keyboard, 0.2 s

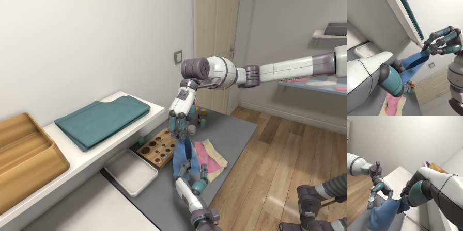R -8 393 442, -13 97 -22, -51 -25 -82, 0, tips 19 51 153, 30 61 155, 6 60 154. L 46 528 409, 46 3 89, 89 0 -46, 22, tips 21 -37 153, 30 -79 154, 6 -79 154. Base. Camera 755, -5 57 82, 100 9 0

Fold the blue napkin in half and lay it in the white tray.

L> f1 middle 0 -1 0
